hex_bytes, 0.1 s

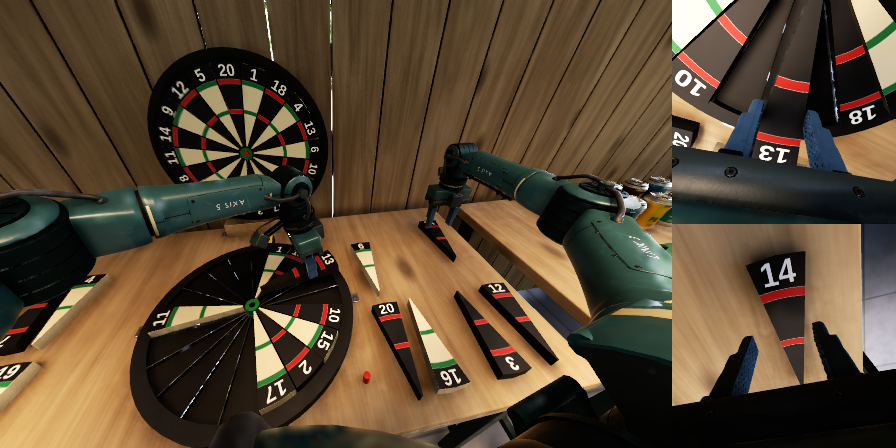R 322 404 572, 0 100 -1, 99 0 15, 57. L -64 385 368, 7 100 4, -45 0 89, 41. Base. Camera 1273, 0 59 81, 100 0 0

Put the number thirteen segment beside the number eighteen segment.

80980C7FD8008008007BE7EC7F8807800800800AD3800800800
